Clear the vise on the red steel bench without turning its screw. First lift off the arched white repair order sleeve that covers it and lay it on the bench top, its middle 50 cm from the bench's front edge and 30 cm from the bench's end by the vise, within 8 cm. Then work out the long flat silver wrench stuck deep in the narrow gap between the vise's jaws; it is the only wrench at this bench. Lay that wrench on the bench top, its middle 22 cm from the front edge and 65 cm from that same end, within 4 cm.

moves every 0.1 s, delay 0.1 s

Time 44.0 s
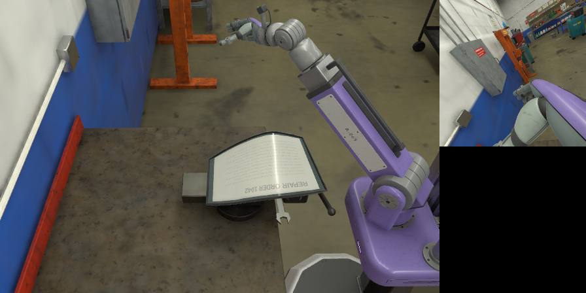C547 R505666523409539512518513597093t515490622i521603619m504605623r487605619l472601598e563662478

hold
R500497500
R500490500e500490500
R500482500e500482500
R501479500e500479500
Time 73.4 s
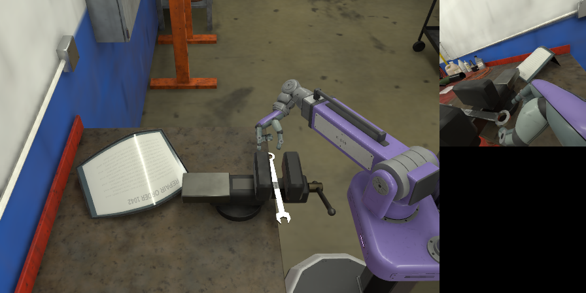C547 R542761490508556418400500491031t515513622i515582623m506536587r491531578l482532570e578732515

R501509487
R501508490
R501505493
R500503495
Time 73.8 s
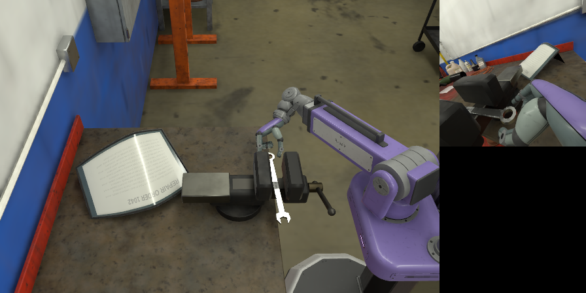C547 R542764486508556417400500491031t515513622i515582623m506536587r491531578l482532570e578734511

R500501497
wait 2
R500500500t500501500i500501500
Rt500505500i500498500
hold
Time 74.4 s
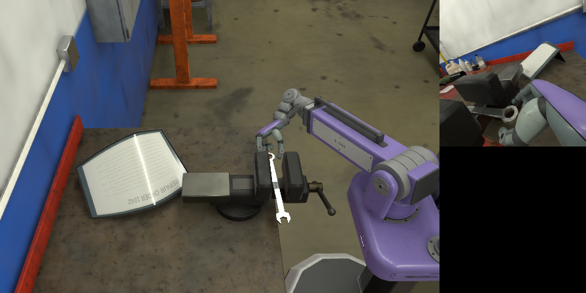C547 R542764486507556418400500491027t515516622i515581623m506536587r491531578l482532570e578735510

Ri500498500
Ri500497500
Ri500497500
hold
Rt500501500i500498500
Rt500502500i500497500
Rt500503500i500495500
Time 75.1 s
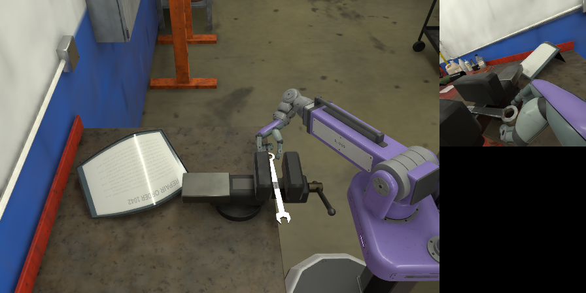C547 R542764486507556418400500491022t515519622i515577623m506536587r491531578l482532570e578735510

Rt500505500i500493500
Ri500493500
Rt500505499i500493499
Ri500494499
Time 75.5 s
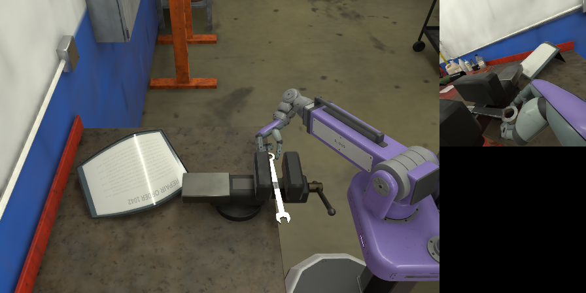C547 R542764486507556418400500491015t515522623i515570623m506536587r491531578l482532570e578735510

Rt501513496i502486497m500499497r500499497l501500498
Rt502522493i503478495m500498496r500499496l502499496
Rt502524492i504476494m500498496r500499496
Rm500498496r500499496l502499496
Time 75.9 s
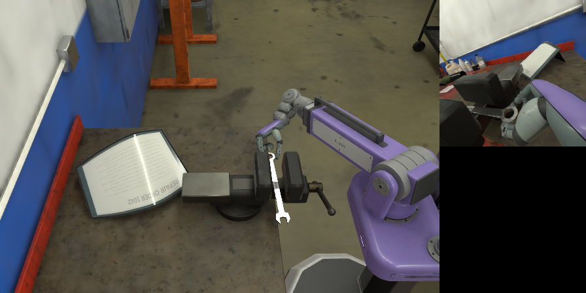C547 R542764486507556418400500491013t516523622i515568623m506535583r492530575l483531567e578735510

Rm501498496r500499496l501499496
Rm501499496r500499496l501499496
Rm500499496r500499496l501499496
Rm500499496r500499496l501500497
R501499500m500499496r500499496l501500497
R502499502m500499496r500499496
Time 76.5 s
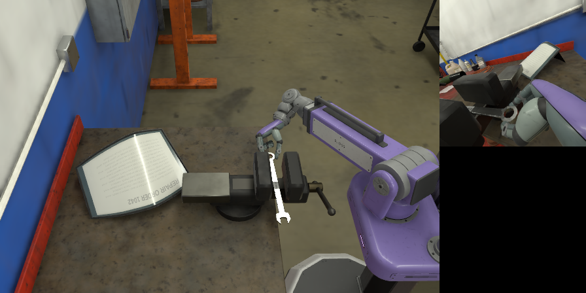C547 R542764486507556418400500491011t516524622i517569623m507532577r492529569l484530560e579735510

R503500505502501501500
R504500508504501501500m500500497r500500496l500501499
R504499512506502500500
R503499517508502500500
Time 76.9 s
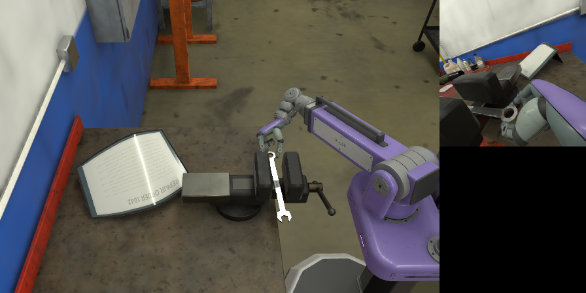C547 R544764489505560420400500493011t516524622i517568623m507532572r492528566l483531557e580733512

R501500519509503501500m500501498r500501497
R500501520510503501500
R499503521511503500500
R498506521511503500500
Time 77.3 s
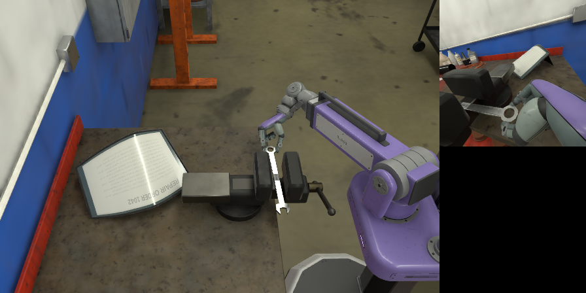C547 R544765497502569428400500497011t516524622i517569623m507533570r492529564l483531557e582730515

R497509519512502501500
R495512518513501501500
R495515517514500500500
R495516517513500500500
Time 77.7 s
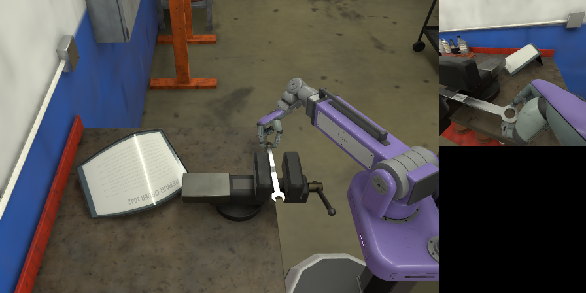C547 R542770505500580440400500499011t516524622i517569623m507533570r492529564l483531557e581729516

R495516515511500500500
R496517512508500500500
R497518509505500500500t504522493
R499518507
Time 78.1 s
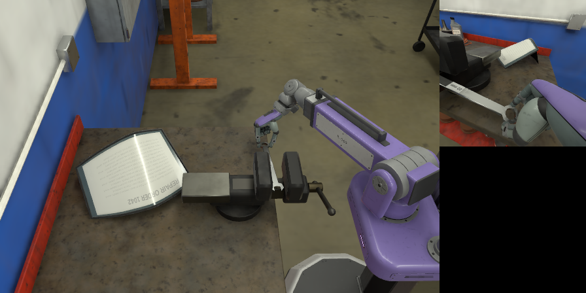C547 R540778512501588452400500499011t515524622i517569623m507533570r492529564l483531557e579732518

R499518506
R499517506
R499514505
R499510503
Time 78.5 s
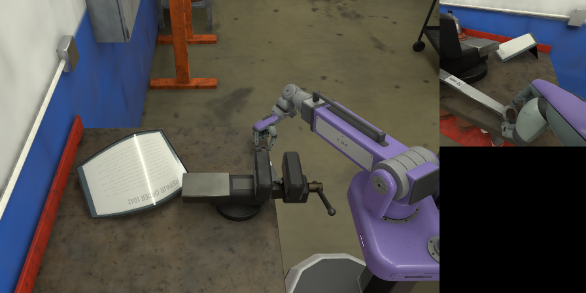C547 R540785514500588452400500499012t515524622i517568623m507533570r492529564l483531557e579738520

R499505501
R500501500
Rt505523493
hold
hold
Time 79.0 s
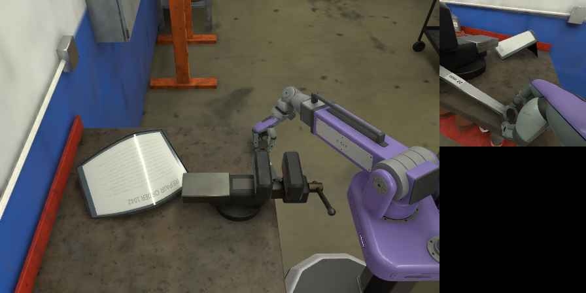C547 R540787515500588452400500499012t515523622i517569623m507533570r493529564l483531556e579739521

Rt503512497i500488498r500500499l501500500
Rt499500500i500501500r500500499l501500500
Rt500499500r499500500l500500501
Rr499500500l500500501
Ri501500500r500500499
Rt500499500i500501500r500500499
Rt500496500i500505500m500500501r500500501
Rt501492500i499509500m500501508r500500503l500500502
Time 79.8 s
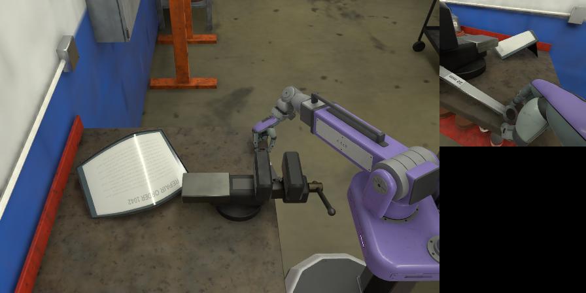C547 R540787515501588453400500499017t515520622i517572623m507533570r492529565l483531557e579739520

Rt500491500i498511500m500501511r499502509l500500509
Rm500502511l500500506
Rt500497500m499503508r499501506l499501509
Rm499502505r500501503
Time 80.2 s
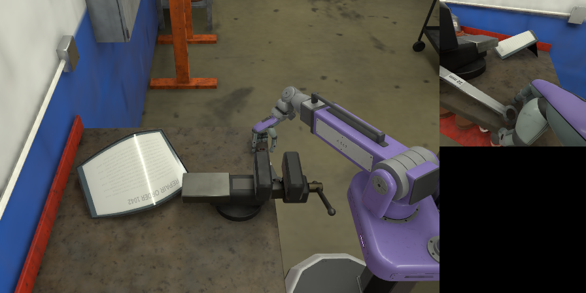C547 R540787515501588453400500499032t515512622i516583623m507535583r491530574l482531565e579739520

Rr500501503l500501505
Rm500501502r500501502
Rl500501502
Rr500500501l500501502
R500498499
R500494498
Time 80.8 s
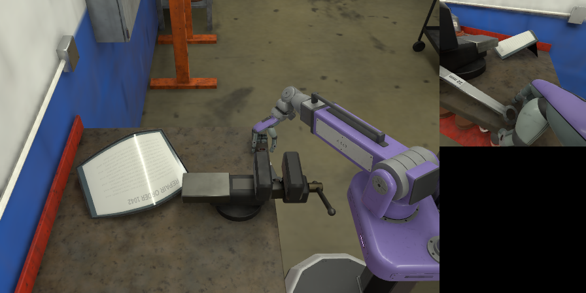C547 R540786515501588453400500499033t515512622i516583623m506537586r491531578l482532570e579739520

R500489497
R500484496
R500483495
R500486496
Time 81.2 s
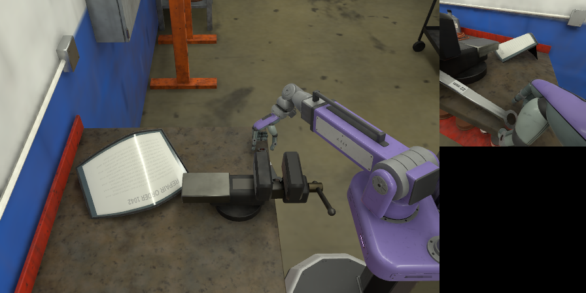C547 R540780513501588453400500499033t515512622i516583623m506537587r491531578l482532570e579735519

R500491498
R500496499
hold
hold
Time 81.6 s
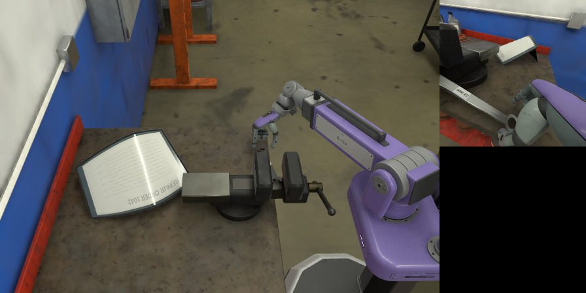C547 R540779513501588453400500499033t515512622i516583623m506537587r491531578l482532570e579733518

hold
Rt500498500i500503499m500502503
Rt500492501i502510499m499509518
Rt500484500i505516497m498535533
Rt500482500i506516497m499556531
Rt500487499i506511497m501550517
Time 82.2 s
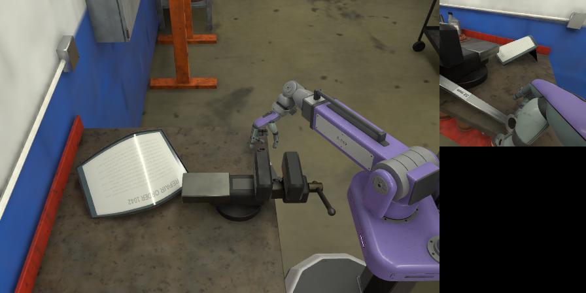C547 R540779513501588453400500499081t515494623i521600620m504580623r491531578l482532570e579733518

Rm503532503
Rm502517499
Rt500499500
R500499499t500502500i500498501m500497500
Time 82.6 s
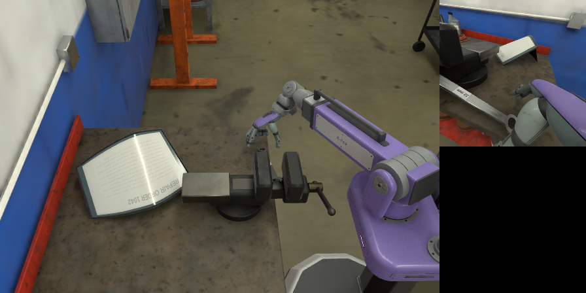C547 R540779513501588453400500499093t515490622i524604619m507604623r491531578l482532570e579733518

R500499496499500500500t500506500i500495502m500491500
R500498493497500500500t500509500i500493502m500488500
R501496487494500501500t500510500i500491502m500489500
R501495482492499501500t500510500i500490502m500489500
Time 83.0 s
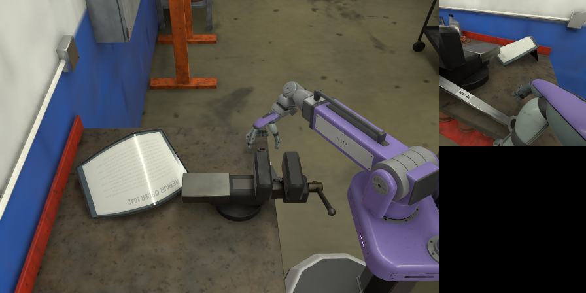C547 R540778509500585448400499499076t515501622i524594622m506590623r491531578l482532570e579733517

R501494479491499500500t500511500i500492502m500489500
R501493478490499500500t500510500i500492501m500489500
R502492478489499500500t500508500i500491500m500489500
R502491477488498500500t500507500i500490500m500495500
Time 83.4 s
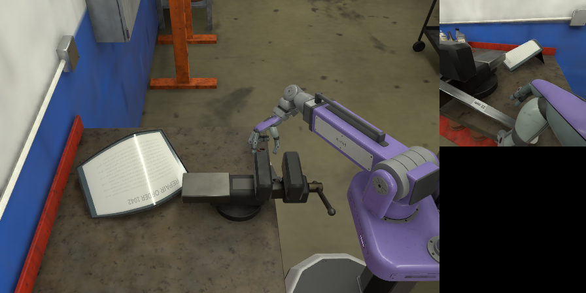C547 R540775501501578438400499498054t515512622i523584623m506578623r491531578l482532570e580734514

R503490478489498500500t500506500i500490500m500495500
R503491478489498500500t500507500i500495500
R503491479489498500500t500507500i500495500m500497500
R503492480490498500500t500498500i500498500m500498500r500500499
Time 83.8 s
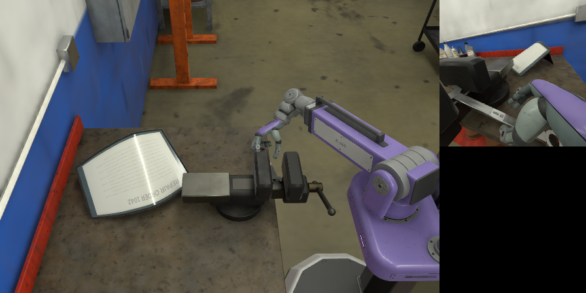C547 R541771491502568426400498495039t515520622i523575623m506573623r491531578l482532570e580736511

R503497484492498501500t500505498i500494499m500494498r500499497l501500498
R502502488494499501500t500498500i500498500m500500499r500500499l501500500
R501506491t500502500m500502500l500500501
R501508494499500501500t500504500m500500501l500500501
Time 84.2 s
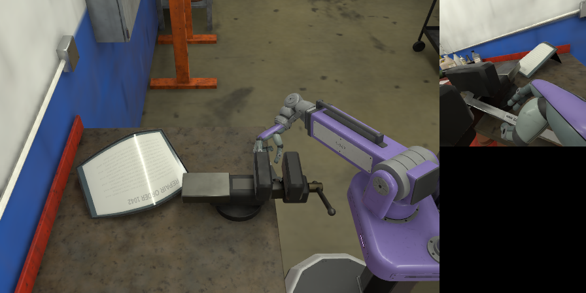C547 R542771486503561421400497494036t515520622i524572623m506571622r492531578l482532570e581739508

R500508496t501514497i500496499m500494499r500499497l501500498
R500505498t500502500i501500500m500501500r499500500l500501501
Ri500501501r500500501
Ri500502501m500504501
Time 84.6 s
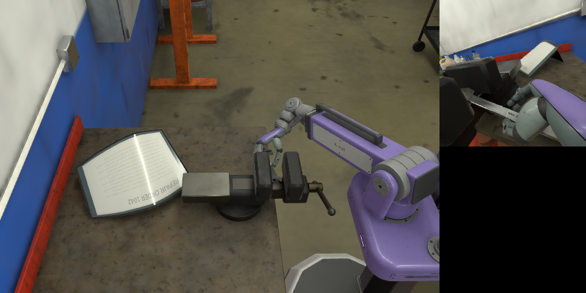C547 R542773485503561421400496493030t515526621i524571623m506571622r491531578l481532570e581741507

R500500500l501500501
hold
Rt500499500
Rt500504500i500492499m500497500
Rt500505500i500491499m500495500
Rm500495500
Rt500504500i500496500m500495500
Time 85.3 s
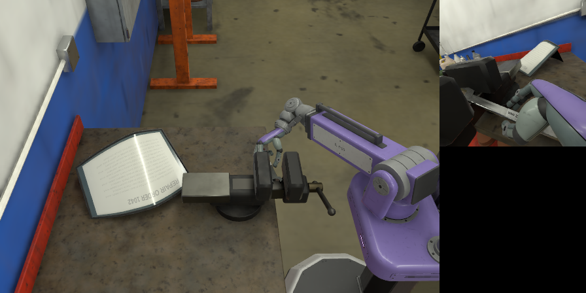C547 R542774485503561421400496493023t515528622i524564623m506568623r492531579l482532571e581741507

Rt500504500m500495500
Rt500504500i500502500m500495500
Rt500499500m500495500
Rm500497500
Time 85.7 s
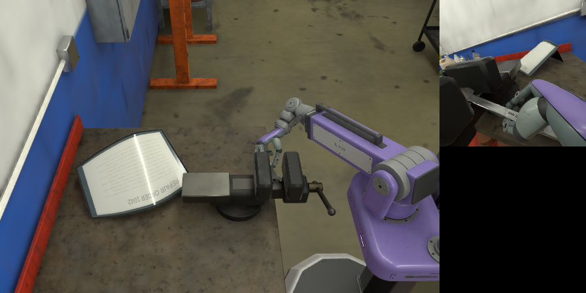C547 R542774485503561421400496494018t515530622i524564623m506563623r492531579l482532571e581741507

Rt501511497i499494499m500496498r500500498l500500499
Rt502522492i498488498m499492496r500499496l501499496
Rt502525490i498488497m499490495
Ri498488497m499488495r500499496l502499496
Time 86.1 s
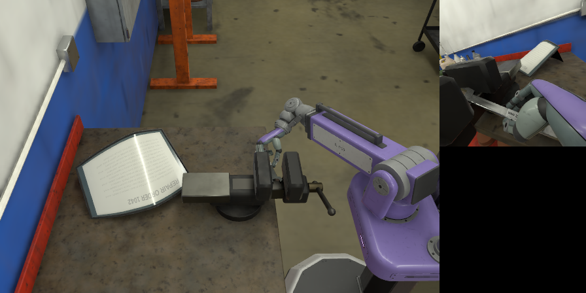C547 R542774485503561421400496493015t515532621i523562623m506562623r492531576l482532568e581741507

Rr500499496l502500496
Rt503523491r500499496l502500496
Ri499487496m500487494r500499496l501499496
Rt503524490r500499496l500499496
Rm499487494r500499496
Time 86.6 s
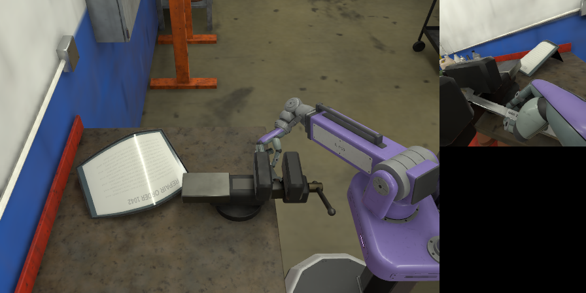C547 R542774485503561421400496494014t515532622i524562623m507562623r492529570l484530560e581741507

Rt503525489r500499496l500500498
Rt504526489r500499496l500501498
R500498500
R500496501r500500497l500501499
R500492502
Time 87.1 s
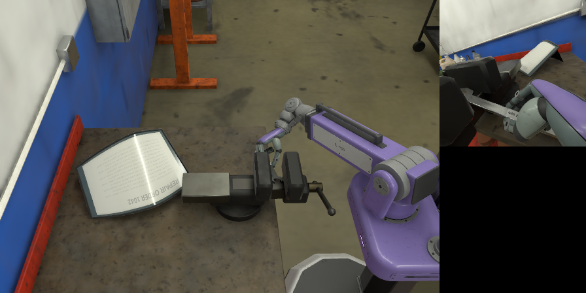C547 R542773485503561421400496494014t515532622i524562623m506562623r492528566l483531557e581740507

R500488503
R500484507t504525489i497487496m500487494r500501498
R500481511
R500480515
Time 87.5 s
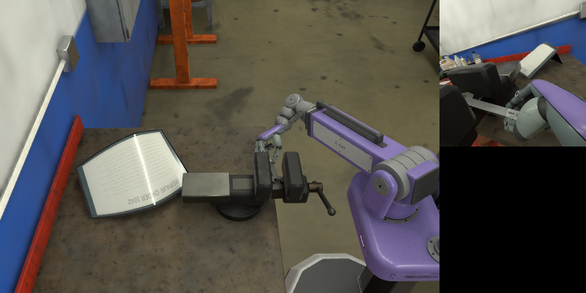C547 R542768487503561421400496493014t514533622i523562623m506561622r492529565l483531557e581736510

R500480517
R500479519
R500477519
R500475518
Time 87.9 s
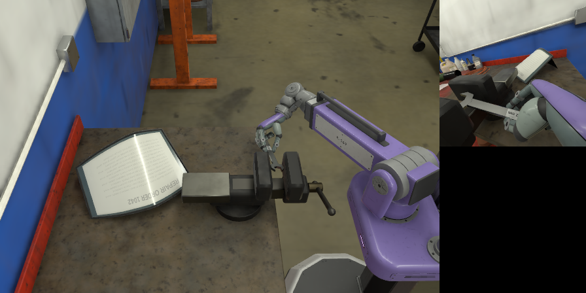C547 R542759495503561421400496494014t514532622i523562622m507561622r492529564l483531557e580729517

R500474517
R500477514
R500482510t506525489r500500498
R500489505
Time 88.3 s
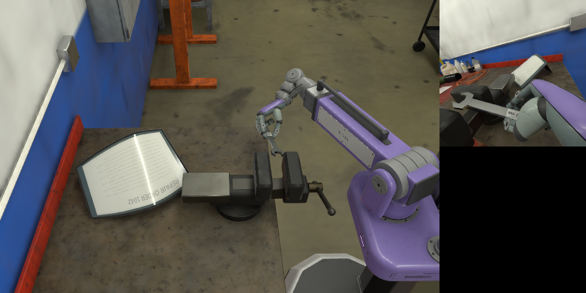C547 R542750501503561421400496493014t514532622i523562622m507561622r492529564l483531557e580722522

R500495502
hold
hold
hold
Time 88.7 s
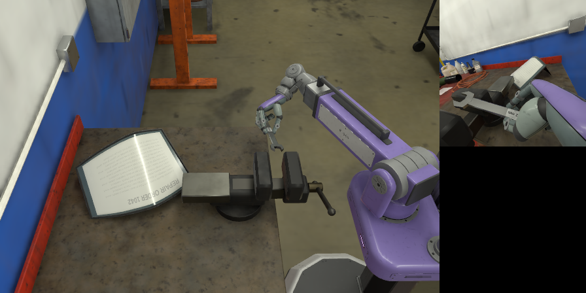C547 R542749502503561421400496494014t515532622i523562622m507561622r492529564l483531557e580721523

R498493499
R495485499
R491475497502500500500
R487466494503499500500
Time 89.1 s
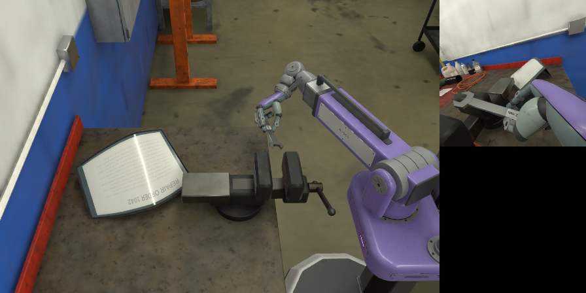C547 R540743502503562422400496494014t515532622i523562622m507561622r492529564l483531557e578716523

R481464488503498500500
R476467481504497499500
R471477473505495499500
R466487465506493499500
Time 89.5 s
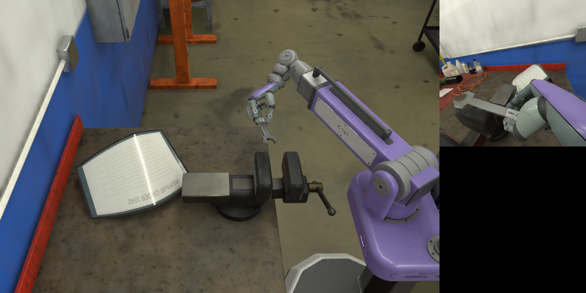C547 R529730493509568427401498487014t515532622i523562622m507561622r492529564l483531557e568703516

R464497459507492499500
R463502455508491499500
R465504452509490500500
R467504450509490501500
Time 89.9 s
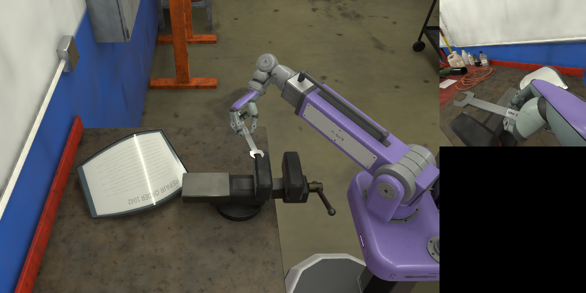C547 R515731475519576438404502473014t515532622i523562622m507561622r492529564l483531557e552700502

R469504449509490502500
R472504447509490502500
R475503446509490502500
R477503444509490503500
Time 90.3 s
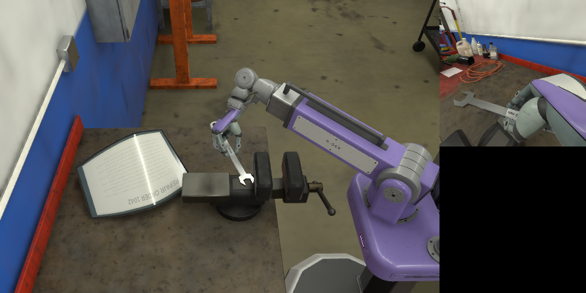C547 R505733456525583450408505461014t515532622i523562623m507561622r492529564l483531557e538697482

R480502444509490504500
R483502443509490504500
R486501443508489505500
R488501441508489505500
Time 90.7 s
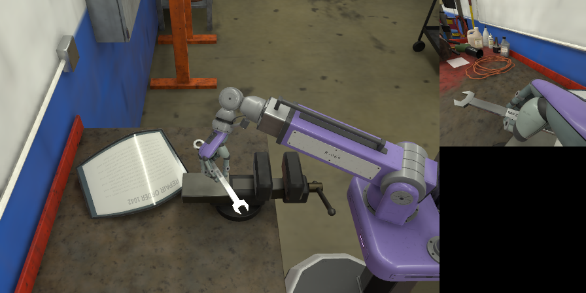C547 R497734434528589465414506449014t515532622i523562623m507561622r492529564l483531557e529695461

R490502442507490506500
R493505444507490506500
R495511449506491506500
R497519453505491505500
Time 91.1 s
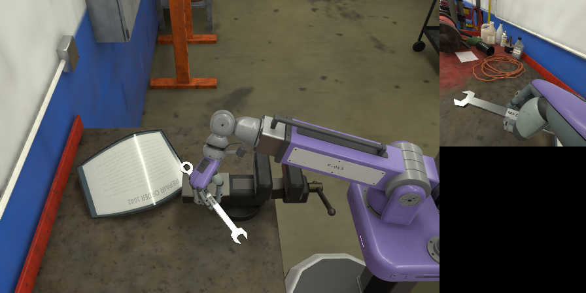C547 R494737411525594479422507438014t515532622i523562623m507561622r492529564l483531557e525694439

R498529460504493505500
R499536465503494505500
R501541469503494505500
R503542472503494505500
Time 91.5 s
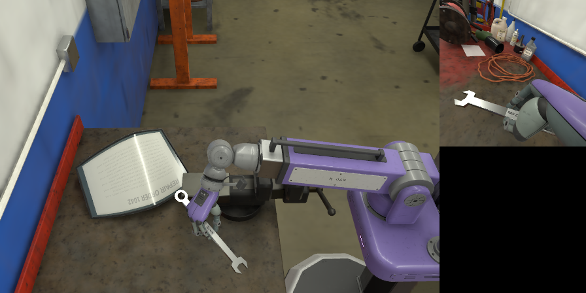C547 R493751396521597487428506430014t516532622i523562623m507560622r492529564l483531557e524705425

R504541477502495504500
R505539482502496503500
R504535490
R503531495501499502500
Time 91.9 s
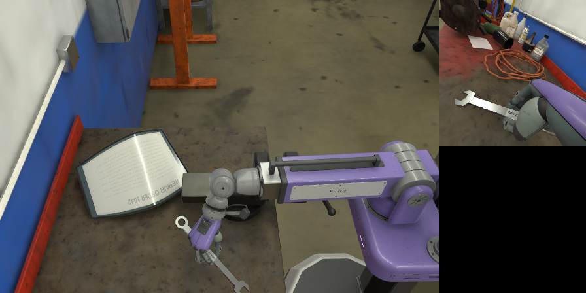C547 R494768388518598491432506427014t516532622i523562623m507560622r492529564l483531557e526717418

R501526499
R501521500
R501518501500500500500
R501517501
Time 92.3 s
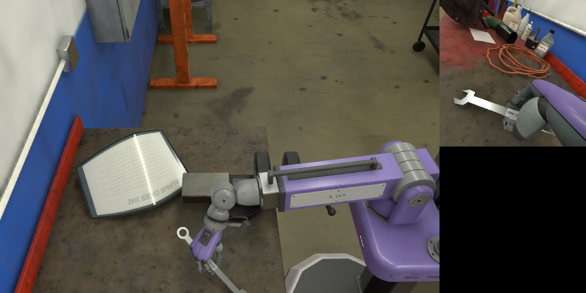C547 R494778387517598491433505426014t516532622i523562623m507561622r492529564l483531557e526726417

R500515501
R500515501
R501513501
R501512501t503525489i499486496
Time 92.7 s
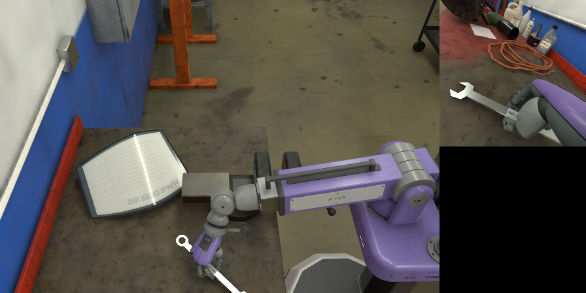C547 R494785387518598491433505426014t516532622i523562623m507561623r492529564l483531557e526731417

R501508501
R501505501
hold
hold
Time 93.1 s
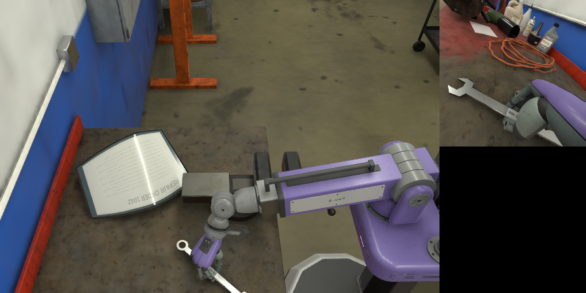C547 R494787387517598491432505426014t516532622i525562623m507561623r492529564l483531557e526733417

R501502501t501513495i499493498m499493497r500500499
Rt499500500i499500500m499500500r500500499
Rt500499500i500501500m500501500r499500500
Ri500501500r499500500
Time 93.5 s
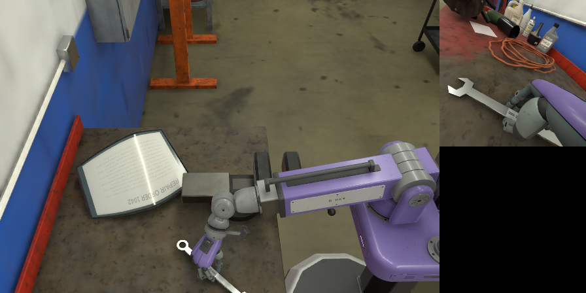C547 R494787387517598491433505426017t515530622i524563623m507561622r492529564l483531557e526733417

Rt501501499i500501500m500502500r500500499
Rt501500500i500501500m500503501r500500499
Rt500496499i500505500m500507501r500500501
Rt500493499i500509500m500513501r500501507l500500506
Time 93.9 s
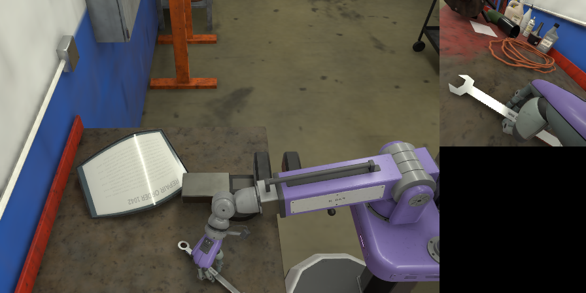C547 R494787387517598491433505426023t516527622i524567623m507563622r492529565l483531557e526733417

Rt499490499i500512500m499518501r499501506l500500509
Rt499491500i499511500m499521501l500501509
Rt500495501i499506500m499519501r499501503l500501505
Rt500498501i500501500m499515501r500501503
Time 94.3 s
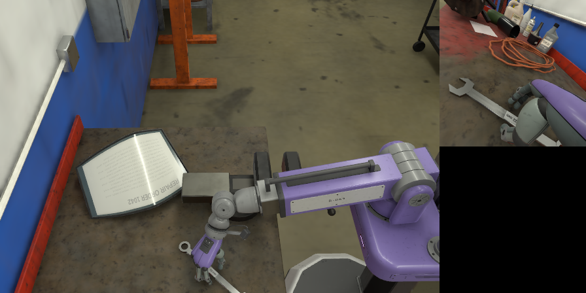C547 R494787387517598491433505426046t515518622i524578623m506579622r492530572l482532565e526733417

Ri500499500r500501503l500501502
Rr500501503l500501502
Rm500505502r500501503l500501502
Rm500503502
Rm500502502l500500503
Rm500502502
R500500500m500501502l500500501
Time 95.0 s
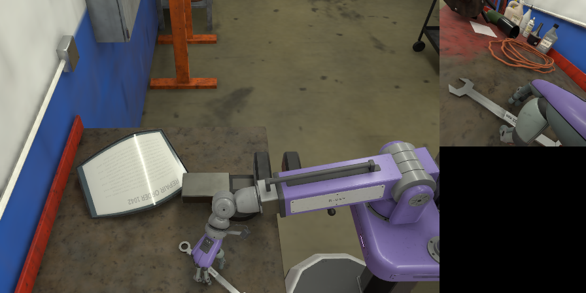C547 R494786387516598491432504426047t515517622i524577623m506582623r492532578l482533570e526733418

R501496500m500500502l500500501
R501488500m501499501
R500478501m501497499
R500469501m500496499
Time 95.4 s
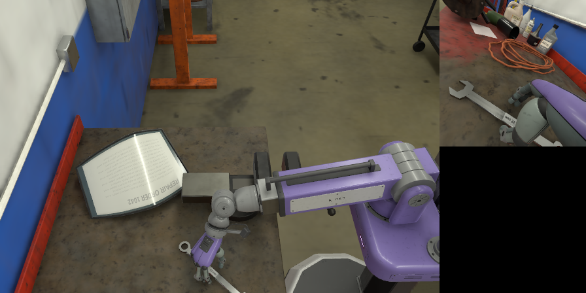C547 R494780387517598491433505426047t515517622i524577623m507580624r492532578l482532570e526729417

R500463501m500497499
R500458501
R500455501
R501460501
